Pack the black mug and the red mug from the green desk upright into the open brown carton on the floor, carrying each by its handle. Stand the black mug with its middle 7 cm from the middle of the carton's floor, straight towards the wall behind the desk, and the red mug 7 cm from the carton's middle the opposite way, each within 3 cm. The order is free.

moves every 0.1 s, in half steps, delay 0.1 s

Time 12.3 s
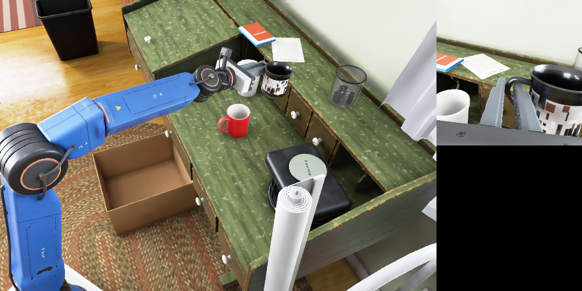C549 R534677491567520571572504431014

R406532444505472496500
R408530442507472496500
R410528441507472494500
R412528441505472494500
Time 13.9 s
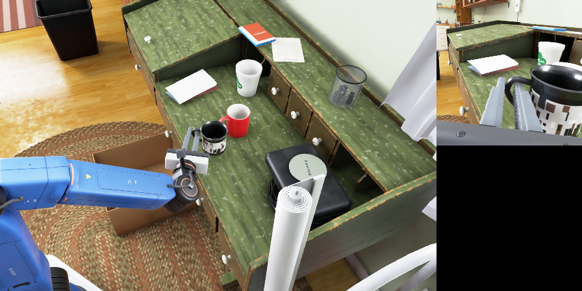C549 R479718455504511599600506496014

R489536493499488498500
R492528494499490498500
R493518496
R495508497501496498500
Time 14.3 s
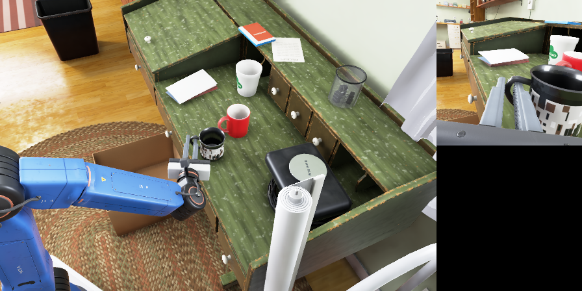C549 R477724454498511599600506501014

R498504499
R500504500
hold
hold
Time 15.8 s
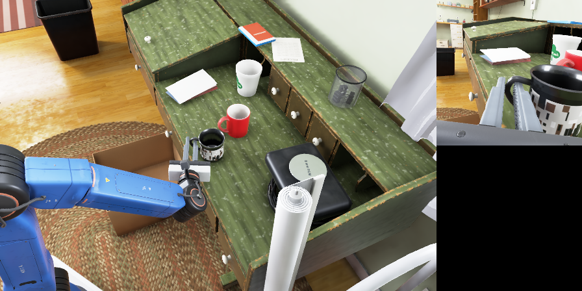C549 R478725454497511599600505502014

hold
R498500501
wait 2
R498500499502500499513
hold
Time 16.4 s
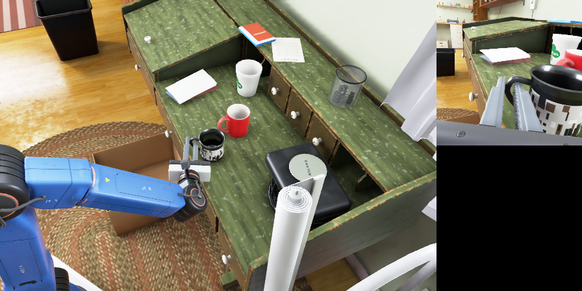C549 R478725454497511599600506502014

hold
hold
hold
R497502497500498500500
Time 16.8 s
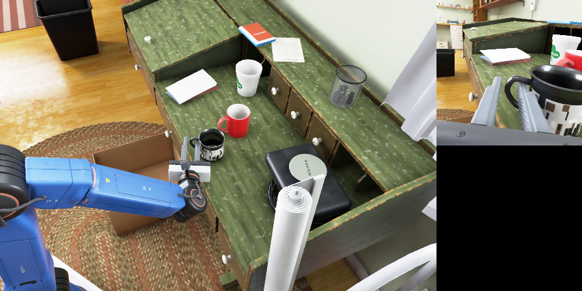C549 R478725454497510599600506502027

R496506493
R498504486
R498502478
R499500467498504501500
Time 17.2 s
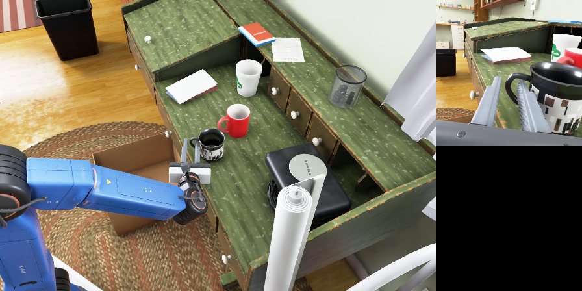C549 R478725451496510599600506503027

R499498461496508501500
R499496463496510501500
R497496470494512500500
R493496483492516500500
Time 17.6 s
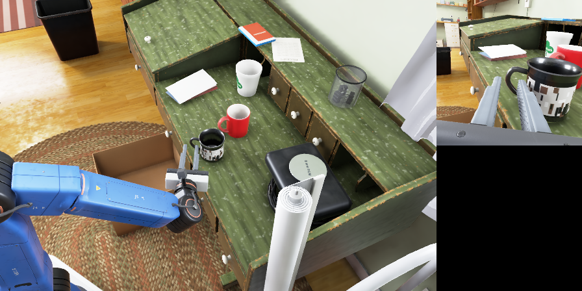C549 R478725443505514599600506494027

R488496495490520503512
R488496503490524501500
R488496503488528501500
R485496500486530502500
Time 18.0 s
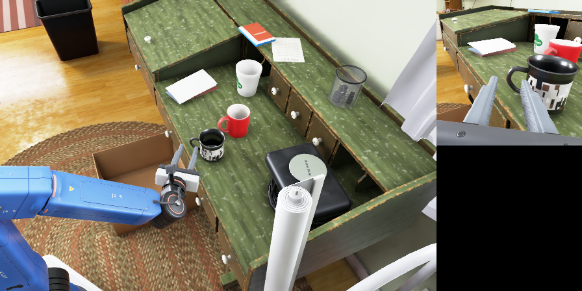C549 R476724444520521596597507478039

R485496498486532502500
R485496498487532504500
R487496500487534506500
R487498500485534506500
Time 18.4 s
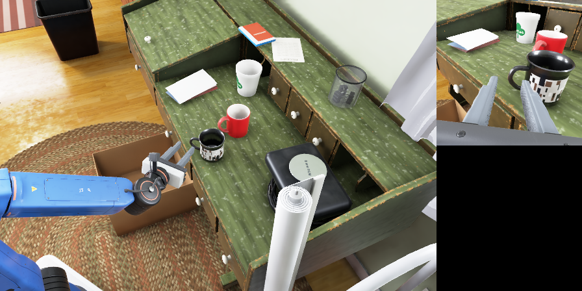C549 R473723444544532584588507452039

R487498500486532508500
R487498500484530509500
R488500501484530509500
R490498503486532510500
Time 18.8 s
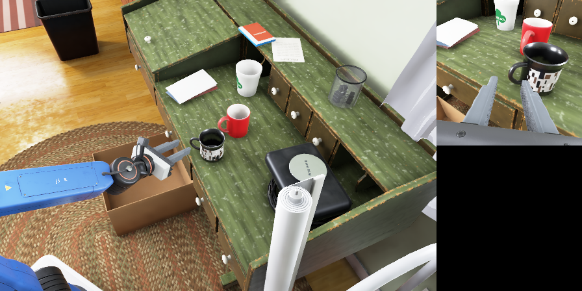C549 R471722444558544568574506433039

R490502503484532511500
R491504505484530511500
R492508507487530512500
R494504508489532514500
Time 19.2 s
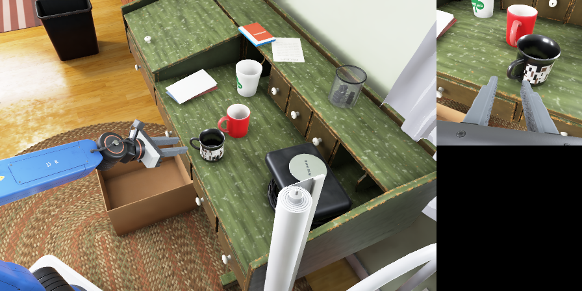C549 R470722444567555551558504419039

R497502509491534513500
R497500509493536511500
R498500509493534511500
R499500511495534510500
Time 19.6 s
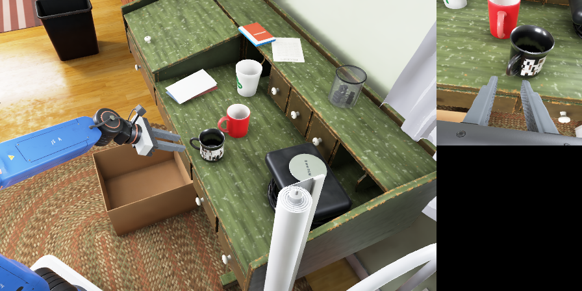C549 R469722447572564527532503405039

R499500511497534509500
R499500511497532509500
R499498511498530509500
R499500511498528507500
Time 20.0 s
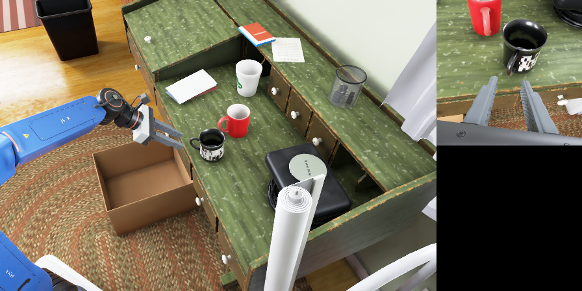C549 R469722449571569508509503400039

R498500509497524505500
R500500506497520505500
R499498504499518504500
R497500505499516504500
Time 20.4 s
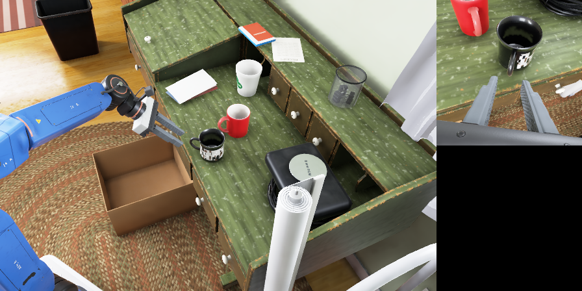C549 R469722451569572498495502400039

R497500503499512504500
R499500502499508502500
R498500501499506502500
hold
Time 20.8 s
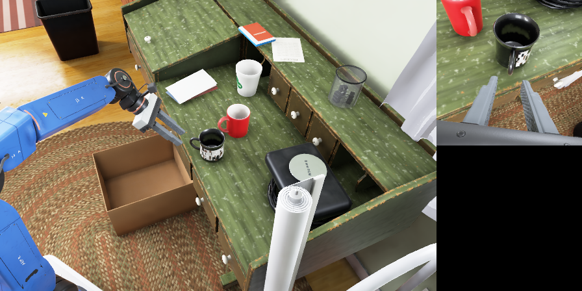C549 R469721452567574492488501401039

hold
hold
R504504499500502500500
R512506499
R522512498
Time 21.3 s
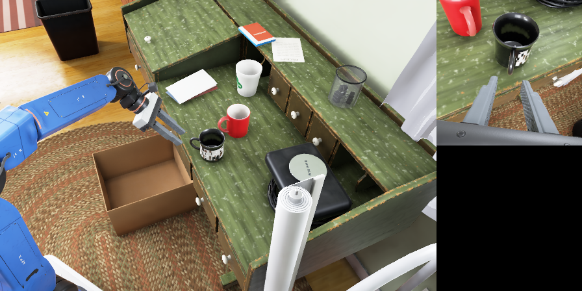C549 R470722452567574491487500401039

R532516497500502500500
R536520496
R532518495
R525516495499500498500
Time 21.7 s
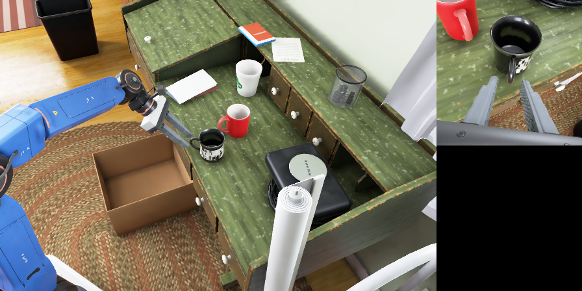C549 R478726451566574491486500401039

R520514496
R512510499
R508506498
hold
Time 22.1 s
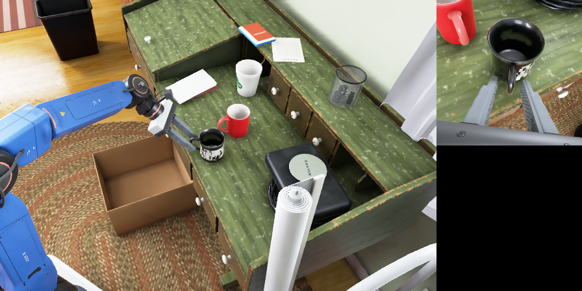C549 R481728450567574490486500401039

R499500498
R498498499500500500461
R498500499
hold
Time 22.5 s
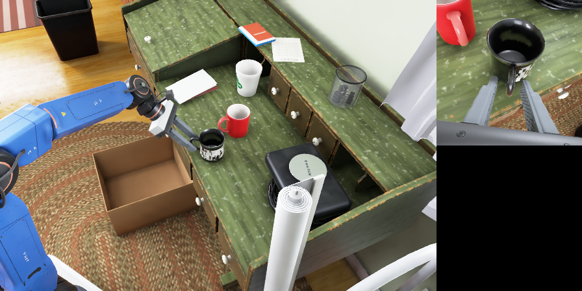C549 R481728450567574490486500401039

hold
hold
hold
hold
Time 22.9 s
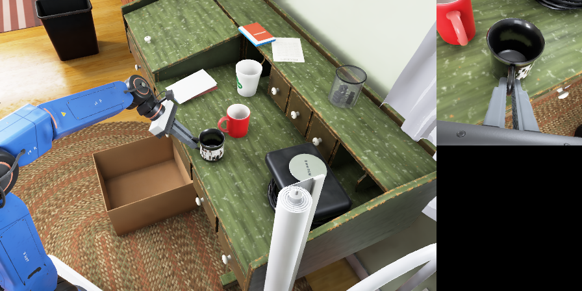C549 R481728450567574490486500401010

R498494499
R498486499
R498472499
R498462499
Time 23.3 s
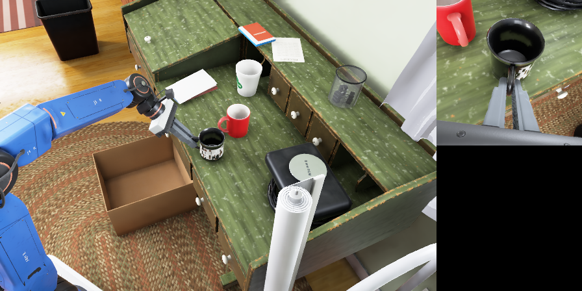C549 R481726450566575490486500401010

R494454500
R488454501501498498500
R484462501499496498500
R481472499499496498500
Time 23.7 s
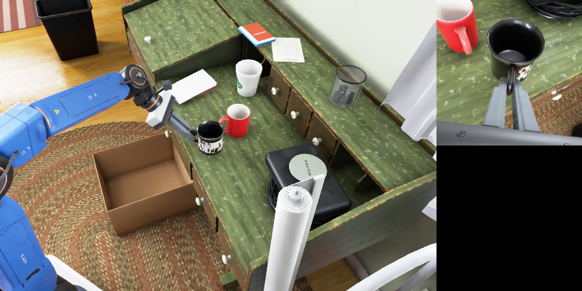C549 R479716451566574492488500401010

R483484499
R487490500499498498500
hold
hold
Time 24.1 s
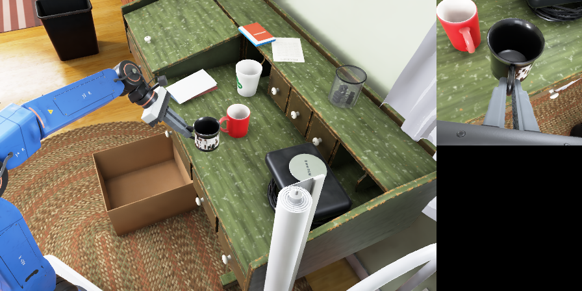C549 R477714451566574492489500401010

R498500501501500498500
hold
R498498499
hold
R491498497499498498500
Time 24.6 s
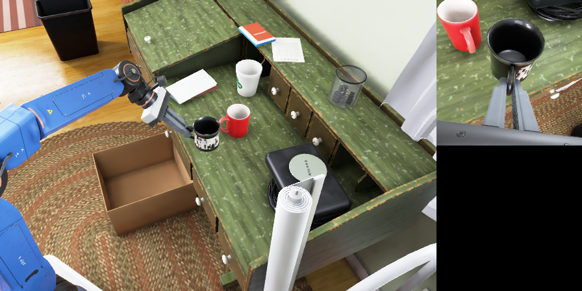C549 R477715451567574493489500401010

R482498497499494498500
R467496495499490498500
R454494493499486498500
R438492489499482498500
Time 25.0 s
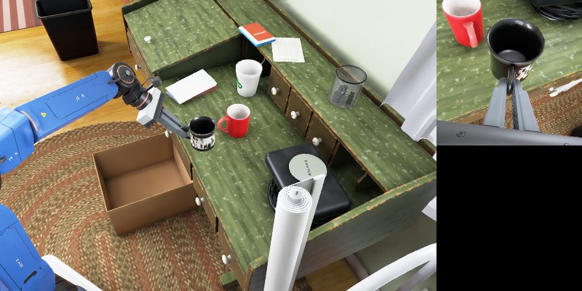C549 R471714450567574497496500400010

R427490486500476500500
R416490485500470500500
R408490486502468499500
R409496489502466499500
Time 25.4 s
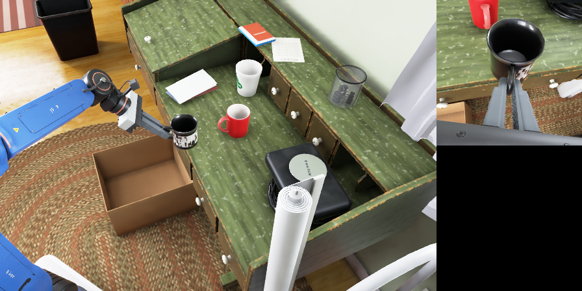C549 R453712447567574511517500401010

R415504496500464500500
R422514504500462500500
R429524513500462500500
R435534521500464500500
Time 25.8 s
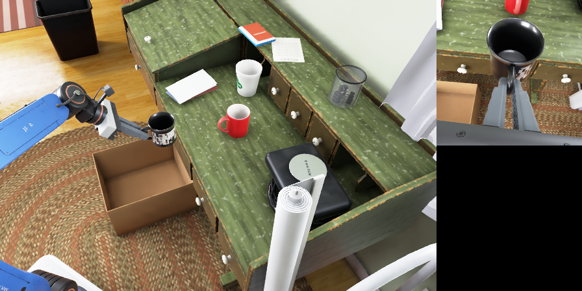C549 R437715448561574529543500410010

R444544529500464500500
R454554536500464500500
R462562542500464500500
R469568549500464500500
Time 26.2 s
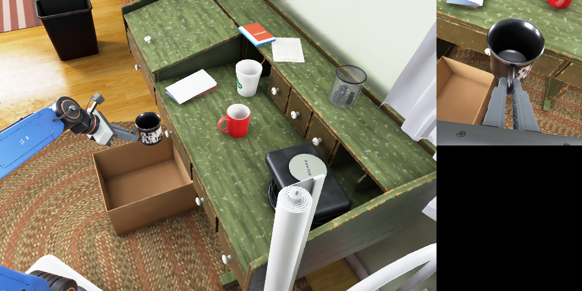C549 R426728457549574546568500427010

R472574552500464500500
R473580556502464499500
R471584559502464499500
R472588560500466500500
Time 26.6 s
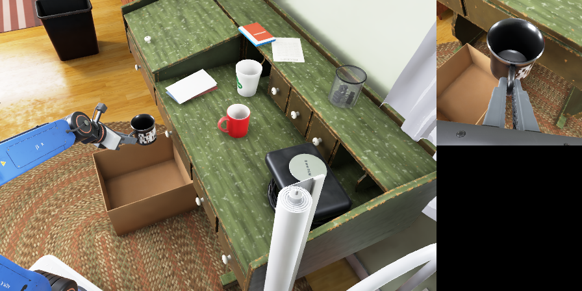C549 R421743467537574556584500445010

R476590561500470500500
R478592561502474499500
R480592560502476499500
R484594557502480499500
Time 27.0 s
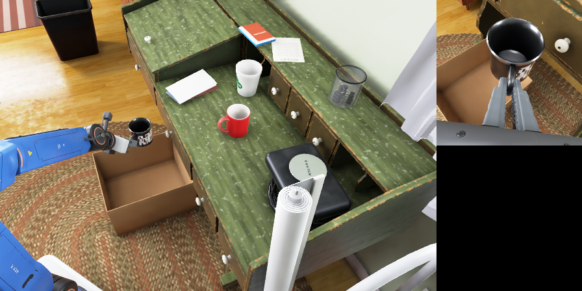C549 R415765482523574563594500466010

R487596556502484499500
R492596557502488499500
R496596557502492499500
R501598554
